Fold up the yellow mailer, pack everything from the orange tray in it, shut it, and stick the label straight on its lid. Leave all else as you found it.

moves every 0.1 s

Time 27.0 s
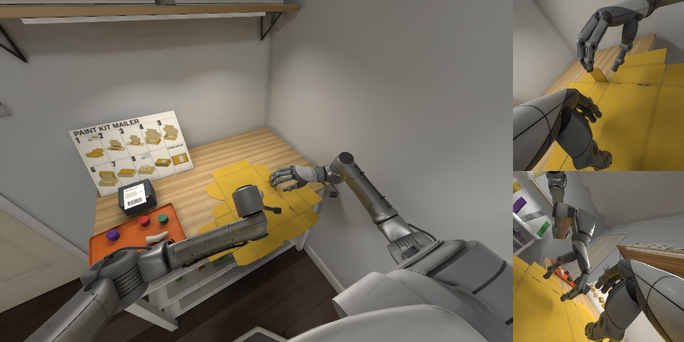C543 R526641373426566509433427486064t512510634i525591636m506591635r489592631e607624294 L501654355500600497484497401063t512489634i525409635m507410636r489409631e421613285

R522509433506506503500t500501500e526509425 L499496517502538500500
R519512433505504503500e517507427 L500496517502539500500
R517516434e512503432 L500497516502539500500
R514520437e507500440 L501500515502535500500
R511525443e502500447 L501506514502528499500
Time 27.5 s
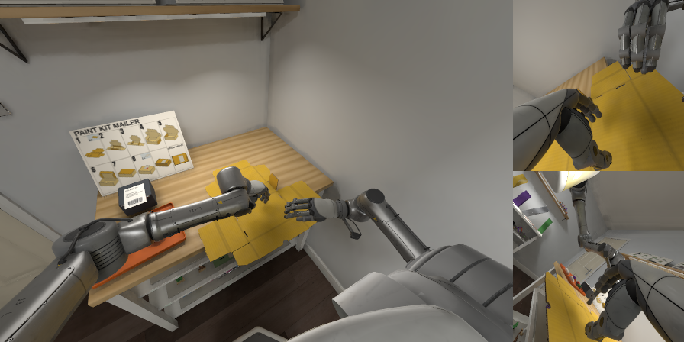C543 R535647341425563518434426485063t512511634i525591636m506591635r489592631e616627257 L501654364497600501426498433063t512489634i525409635m506409635r489409631e414596294

R507529457e496502462 L501511513501519499500
R500535481e489508487 L501518509
R493531502e488511509 L501521505
R488513516499499499500 L500521501
R488491518499499498500 L499515499501500500500
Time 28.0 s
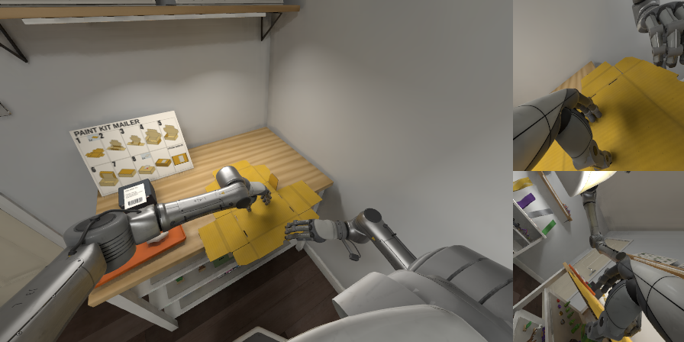C543 R535661334424563517435426485063t512511634i525591636m506590635r489592631e612630251 L502661369498600502416500446062t512489634i525411635m506410635r489409631e419594296

R491475513498499496500
R491468512498500495500
R489467517497500494500 Li501499501
R486470522497499494500
R483477526498498494500t501504501 Lm501499501
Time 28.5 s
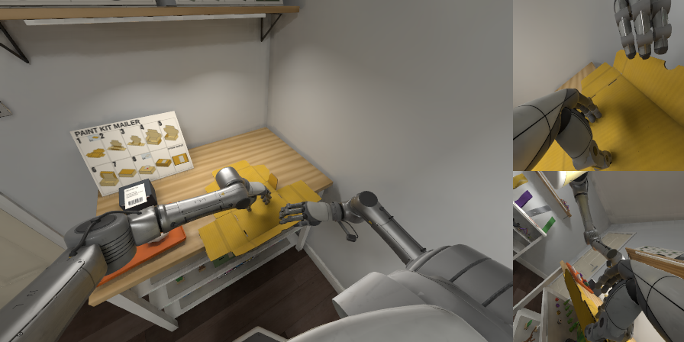C543 R530648342430570513428431489066t512508634i525591636m506591635r489592631e617625263 L502662370499600503416501446062t512489634i524410635m506410635r489409631e419595297

R482485527499494494500 L499511497i502498501
R483492525500487494500 Lt500501501m501499500
R484499524500483494500t501505500
R485506524500482494500t501506500
R488508519500486495500 L499511497i502497500
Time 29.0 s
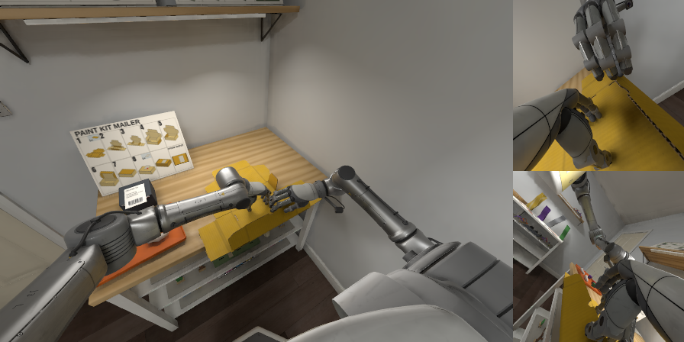C543 R522646354437578497425439475063t512512634i525591636m506591635r489592631e613622289 L502661370499600503416501446063t512489634i524411636m507409635r489409631e419595296

R493504510501492497500t501503500 Li502496500m499500500
R501498498501501500500 Lt500501500
R511493486501510504500t500499500
R519493480501517507500t500497500e522503448 Li502495501m500501500
R522497480501519508500t499496500
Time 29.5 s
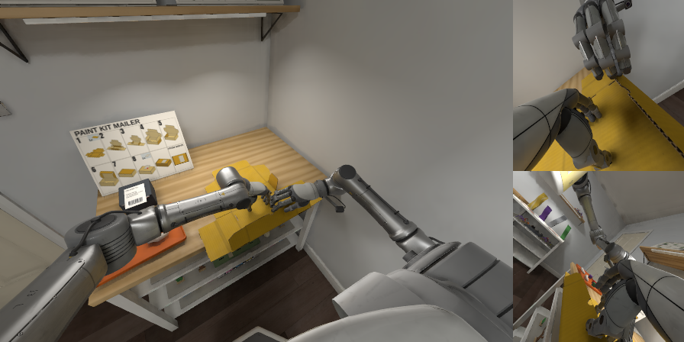C543 R525645352436577502425437479059t513516634i525591636m506591635r489592631e616622283 L502661370499600503416500446063t512489634i524411635m506409635r489409631e419595296

R520502484502519507500t499495500 Li503495500
R518508489502518507500 Li503495500
R518510492502517507500t500497500 Li503495500
R518511494502517507500t500499500 Lt500502500
R520511498502515506500 Lm500499500
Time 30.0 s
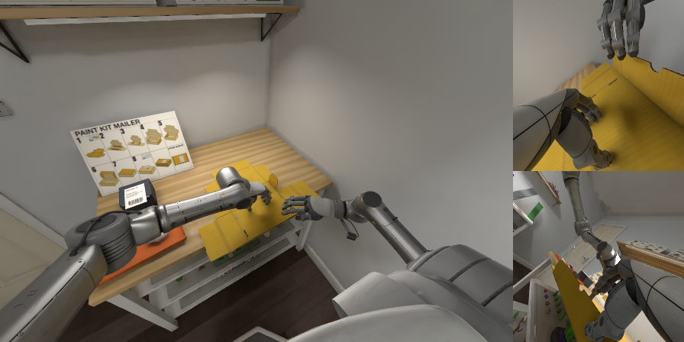C543 R535648348431568526430429500064t512511634i525591636m506591635r489592631e616626257 L502662370499600503416500445062t512488634i525410635m507410635r489409631e419595296

R524512506501510504500
R529512514501506502500 Li502495501
R531512521 Lt500503500
R529510522
R525508520
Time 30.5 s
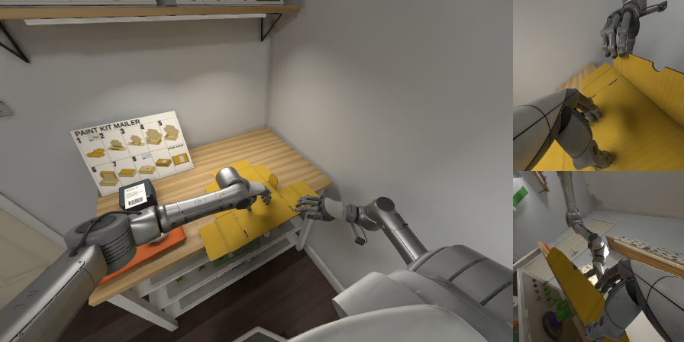C543 R549654355431564534433426506064t512511634i525591636m506590635r489592631e613629255 L502662370499600503416501446063t512489634i525410636m507409635r489409631e419595296

R518506514e504497516 L499511497i502494500
R508503507
hold
Li502493500
hold
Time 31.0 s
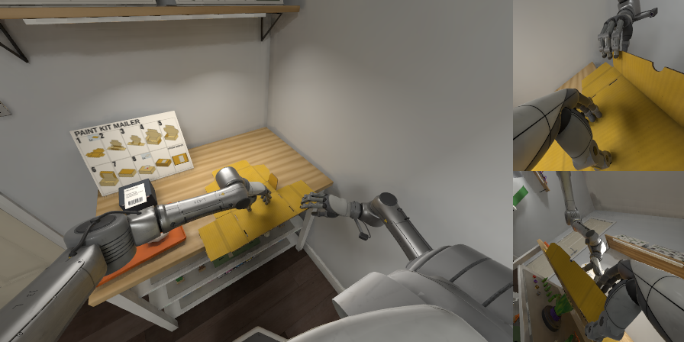C543 R554655359432565534433426506064t512511634i525591636m506591635r489592631e614628259 L502661370499600503416501446063t512489634i525410635m507409635r489409631e419595296

hold
hold
R500501500 Lm500501500
R500501501
Lt499503501
R500500500
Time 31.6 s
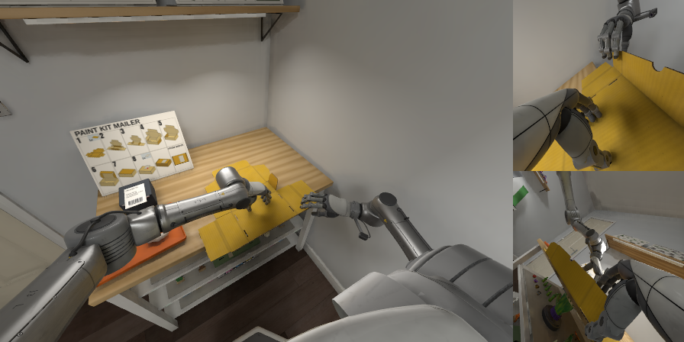C543 R554656359432565534433426506064t512511634i525591636m506591635r489592631e614628259 L502661370499600503416500446063t512488634i525410635m507409635r489409631e419595296

hold
R499499500
R494496508499497499500 Li501493501
R487493518498493497500 Lt499504500
R481490524495487495500
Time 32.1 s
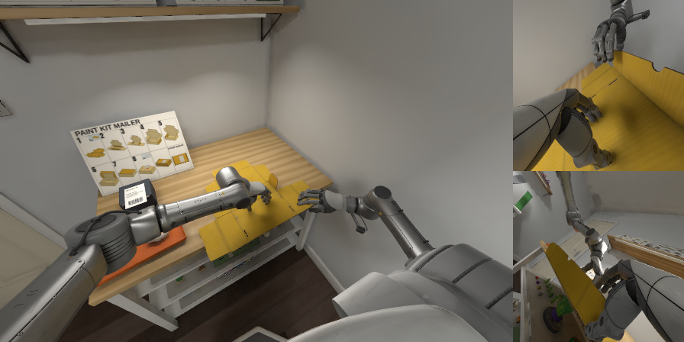C543 R551654364431567528431428503064t512511634i525591636m506590635r489592631e614628265 L502661370499600503416500446062t512488635i525410636m507410635r489409631e419595297

R477489523493483493500 Li501492500
R474487518492480491500t500501500
R470488512492480491500 Lt499504499
R469490504492480492500
R469493497493481494500 Li502491500
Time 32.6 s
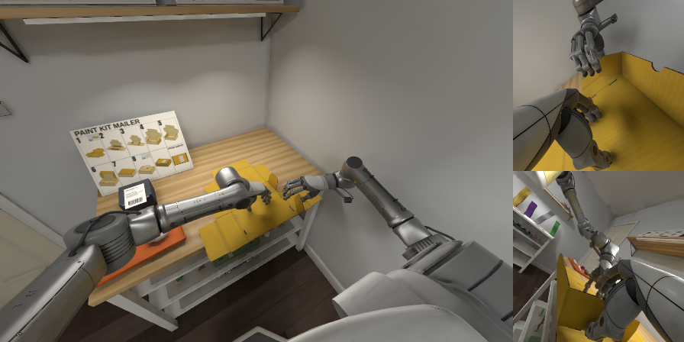C543 R537650368437578495423437487065t512510634i525591636m506591635r489592631e612620294 L502661370499600503416501446063t512489634i525410636m507410635r489409631e419595296

R472496489495484496500t500502500
R474499483498486498500e489498518
R480503477499487500500
R485505474500487500500t500503500
R491508472500489500500
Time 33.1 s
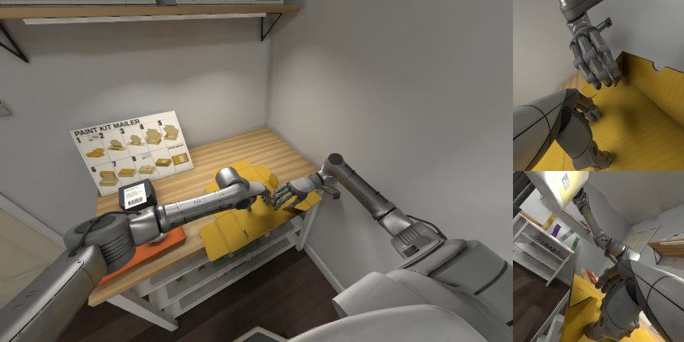C543 R526651358443579478427439470064t512511634i525591636m506591635r489592631e608619302 L502661370499600503416501446063t512489633i525410636m507410635r489409631e419595296

R496508474500491500500
R499506483499494500500 Li502491499
Lt499504501
R499500499
Li501494500m500499500
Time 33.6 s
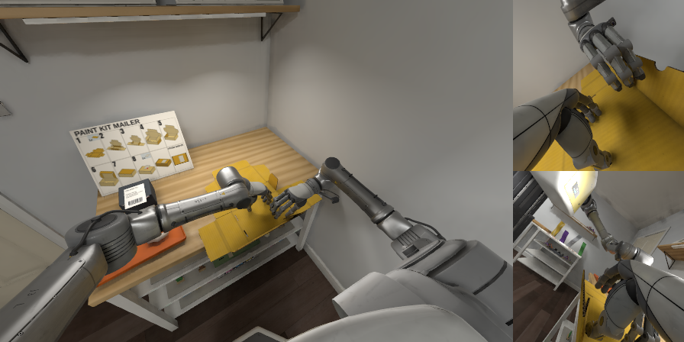C543 R526653352445579473429439465062t512512634i525591636m506591635r489592631e607620301 L502661370498600503416500446065t512489634i526405635m506411635r489409631e419595296

Li500496501
Li500497501m500498501
R499498501t500500499 Li499498501
R498488505501503498500 Li499499500
R497475510502507495500t500499500 L498510497i499500500
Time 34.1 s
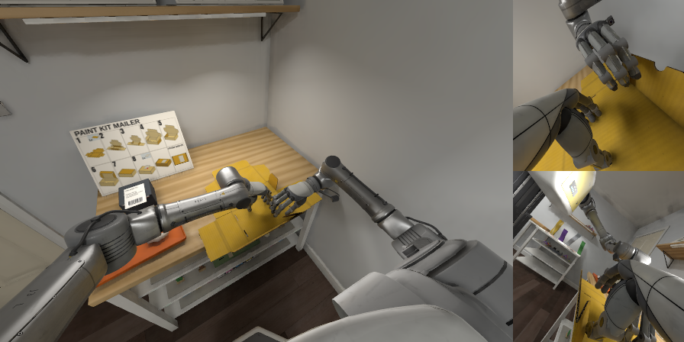C543 R525650353446580475427440467062t512512633i525591636m506591635r489592631e608620301 L503661369498600503416500446066t512489634i526405636m506409635r489409631e419595296

R496463514503510493500 L497500496499499501500i499500500
R494458516503513491500 L494488495500498500500i499501500
R491466514503519488500 L486478494502495498500t500500499i500503500m501501500
R488478509502526485500 L475474492505493495500t500498500i500504500
R487490505502531484500 L461480488509490491500t500497500m500501500
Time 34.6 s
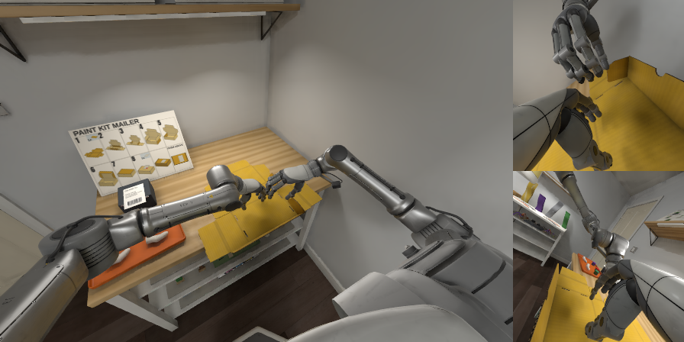C543 R522635361460591494409459493063t512511634i525591636m506591635r489592631e616610301 L495653367502600507420506440066t512491634i525408636m507409636r489409631e410595292

R488497504502533484500 L448487486512487488500
R491507502502533486500e505503488 L442492485513485486500
R496515500502534488500e493524480 L441493486513485486500
R505527497502535490500e483543466 L442493486514485486500
R512536494502535491500e475552455 L444493487514484486500
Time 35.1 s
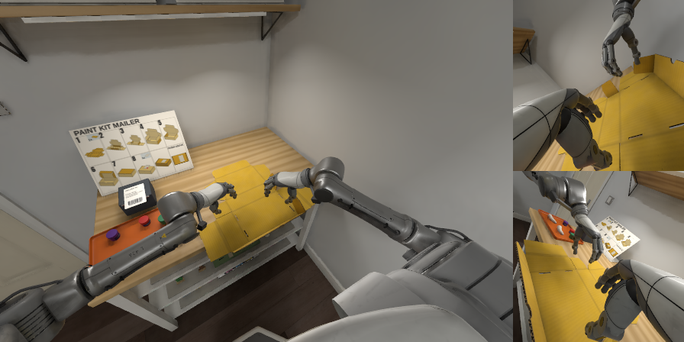C543 R522643363484598511414481547063t512511634i525591636m506590635r489592631e618615293 L468648362521592532443539427064t512489634i525409636m507410636r489409631e387614263

R511540494503526494500 L452500491516482486500
R506538497504515497500 L462507497519480487500
R502534500503506499500 L475517504521478489500
R500528501502502500500 L487522509520477492500
R499523502 L495519506513483496500
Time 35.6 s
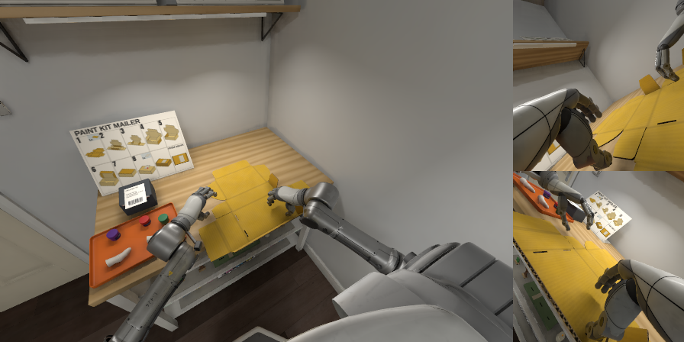C543 R524660363489598517424481562063t512511634i525591636m506591635r489592631e609629278 L454653365521572566479569431064t512489634i525409636m506410636r489409631e410643233

R499517502
R499510501
hold
R499505499
R499505499500500500500m500502501
